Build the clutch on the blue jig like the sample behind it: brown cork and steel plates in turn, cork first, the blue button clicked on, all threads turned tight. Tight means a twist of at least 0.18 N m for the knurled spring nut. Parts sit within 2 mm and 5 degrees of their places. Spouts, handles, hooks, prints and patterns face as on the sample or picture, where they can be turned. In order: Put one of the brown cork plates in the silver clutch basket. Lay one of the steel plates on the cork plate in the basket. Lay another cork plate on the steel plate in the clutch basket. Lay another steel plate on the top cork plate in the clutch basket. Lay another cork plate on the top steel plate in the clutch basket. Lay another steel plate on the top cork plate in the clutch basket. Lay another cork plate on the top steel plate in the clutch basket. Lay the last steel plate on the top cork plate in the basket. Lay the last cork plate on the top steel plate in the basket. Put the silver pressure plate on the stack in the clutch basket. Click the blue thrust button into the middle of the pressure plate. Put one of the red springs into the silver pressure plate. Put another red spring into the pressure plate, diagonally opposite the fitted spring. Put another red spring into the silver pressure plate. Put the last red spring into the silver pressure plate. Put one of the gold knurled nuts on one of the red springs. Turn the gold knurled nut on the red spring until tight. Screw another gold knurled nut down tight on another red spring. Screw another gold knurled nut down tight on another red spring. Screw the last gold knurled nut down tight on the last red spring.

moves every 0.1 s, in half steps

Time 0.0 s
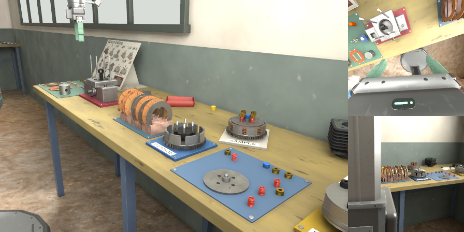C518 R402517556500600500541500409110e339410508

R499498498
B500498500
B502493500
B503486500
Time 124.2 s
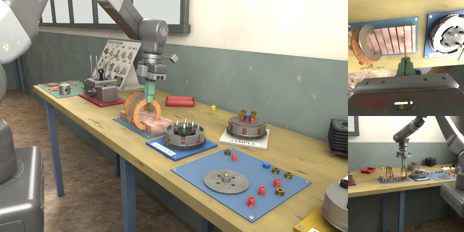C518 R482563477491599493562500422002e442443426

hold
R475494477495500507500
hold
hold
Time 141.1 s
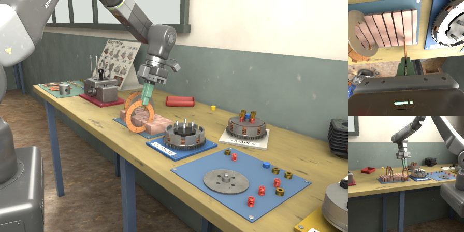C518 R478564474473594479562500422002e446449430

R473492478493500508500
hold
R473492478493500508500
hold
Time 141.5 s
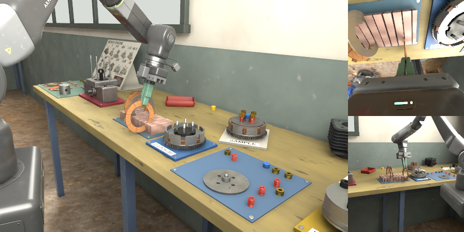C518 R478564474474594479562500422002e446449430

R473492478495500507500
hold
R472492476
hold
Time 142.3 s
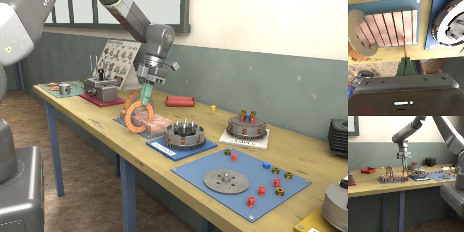C518 R478564474475595481562501422002e445448429

R472492476492500506500
hold
R472492476493500508500
hold
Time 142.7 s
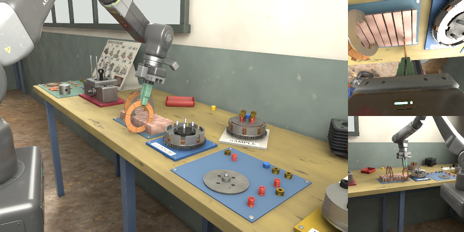C518 R477564474476595481562500422002e445447429

R472492476493500508500
hold
hold
hold
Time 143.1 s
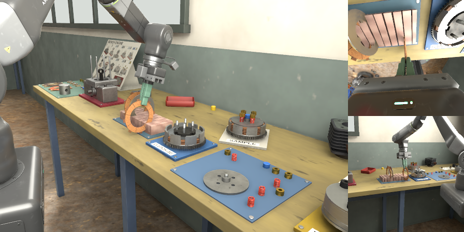C518 R477564474477595482562500422002e445447428

hold
hold
hold
hold
R473492478491500509500
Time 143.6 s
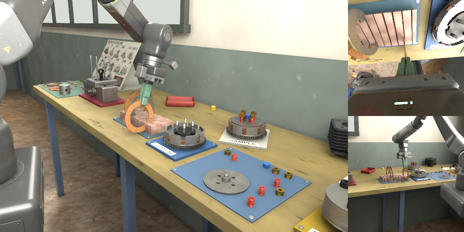C518 R477564474477596482562500422002e444447428

hold
R473492478493500508500
hold
hold
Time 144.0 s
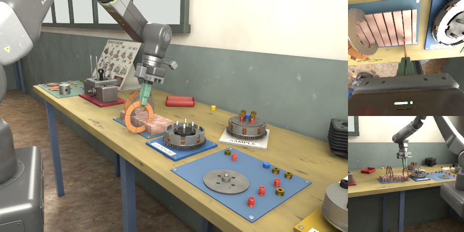C518 R477564474478596482562500422002e444446428

hold
R473492478
R473492478493500508500
hold
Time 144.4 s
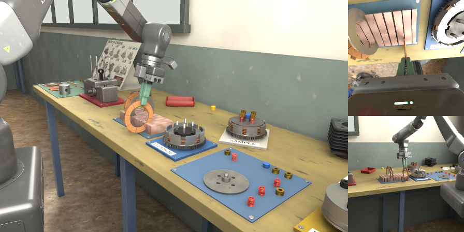C518 R477564473478596482562500422002e444446428

hold
hold
R473492478
R473492478493500508500
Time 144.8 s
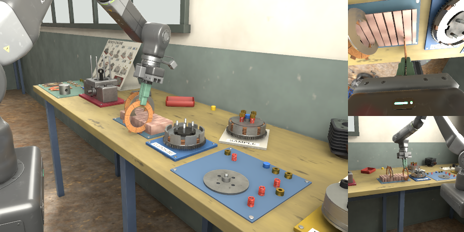C518 R477564473479596483562500422002e444446428

hold
hold
hold
hold
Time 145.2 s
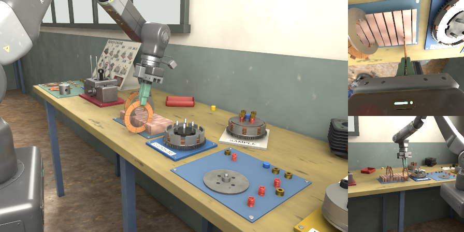C518 R477564473479596483562500422002e443445427

hold
R475492477494500510500
hold
R473492478493500508500
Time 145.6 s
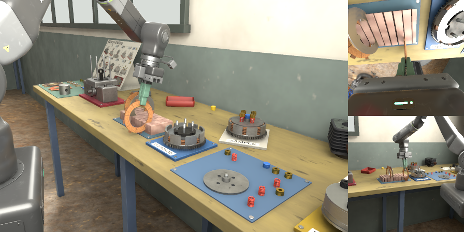C518 R476564473479597484562500422002e443445427

hold
hold
hold
hold
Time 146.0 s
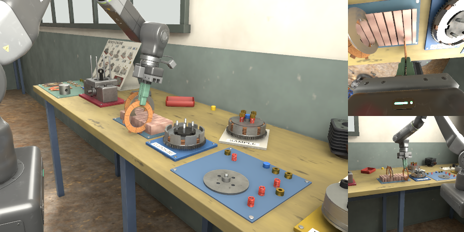C518 R476564473480597484562500422002e443445427

hold
R475494477493500508500
hold
hold
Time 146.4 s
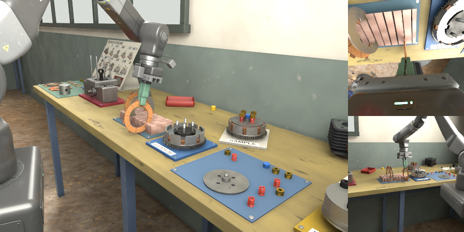C518 R476564473480597485562500422002e443444427

hold
R473494478
hold
R473494478493500508500
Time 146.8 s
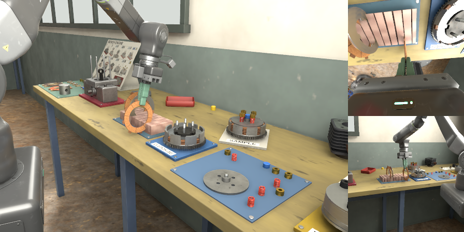C518 R476564473481597485562500422002e442444427

hold
hold
hold
hold
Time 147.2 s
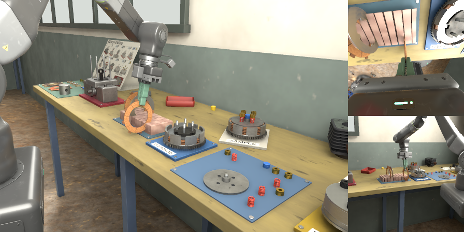C518 R476564473481597485562500422002e442444426

hold
R475494477493500508500
hold
hold
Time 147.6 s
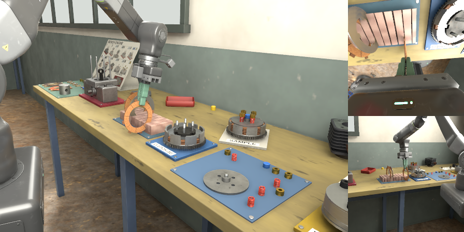C518 R476564473482597486562500422002e442444426

R473494478
R473494478493500508500
hold
hold
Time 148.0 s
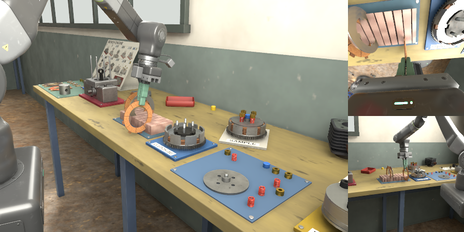C518 R476564473482597486562500422002e442443426

hold
hold
R475494477493500508500
hold
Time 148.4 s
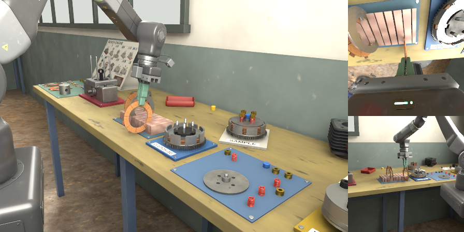C518 R476564472483598486562500422002e441443426

hold
hold
hold
R473494478493500508500
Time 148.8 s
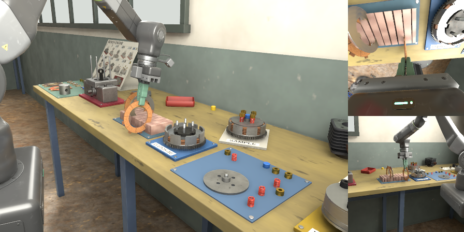C518 R476564472483598487562500422002e441443426

hold
hold
hold
hold
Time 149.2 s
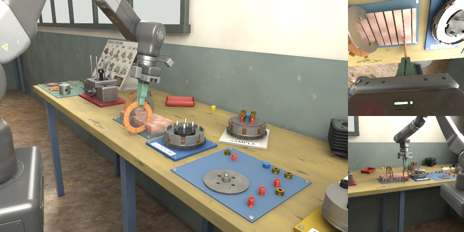C518 R475564472484598487562500422002e441443425

hold
R475494477493500508500
hold
hold
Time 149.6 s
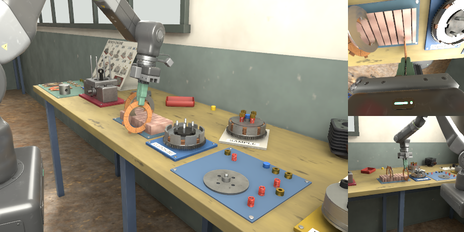C518 R475564472484598488562500422002e441442425

R475494477493500508500
hold
hold
hold
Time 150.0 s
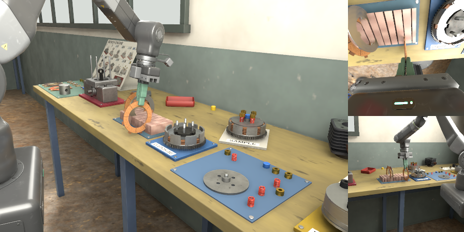C518 R475564472485598488562500422002e441442425

R475496477493500508500
hold
hold
hold
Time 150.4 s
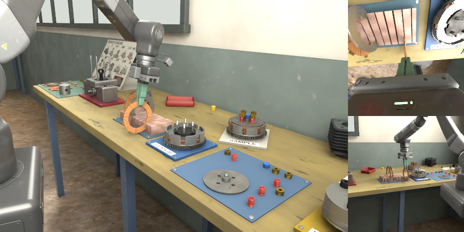C518 R475563472485598488562500422002e440442425

hold
R473496478493500508500
hold
hold
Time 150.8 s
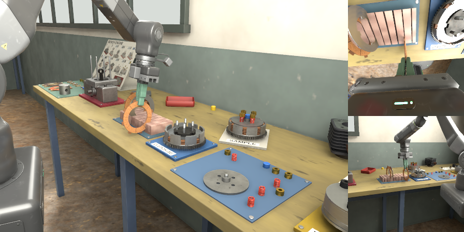C518 R475564472486598489562500422002e440441424

hold
hold
hold
R475496477493500508500
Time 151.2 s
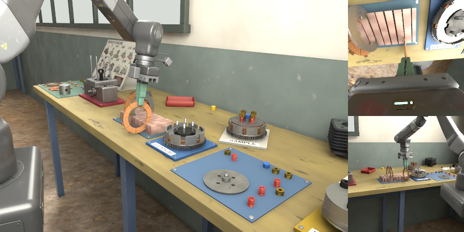C518 R475563472486598489562500422002e440441424

hold
hold
hold
R475496477
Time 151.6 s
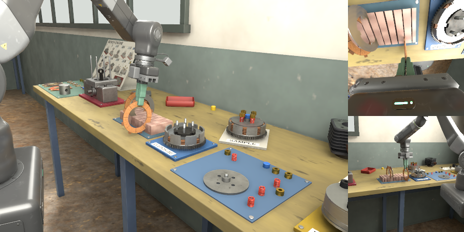C518 R475563472486599489562500422002e440441424

hold
R473496478
hold
hold
R475496477493500508500
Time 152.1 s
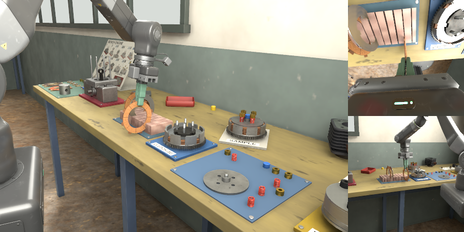C518 R475563472487599490562500422002e440441424

hold
R475496477
hold
hold
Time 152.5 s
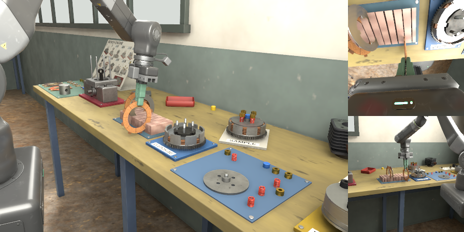C518 R474563472487599490562500422002e439441424

hold
R475496477
R473496478493500508500
hold
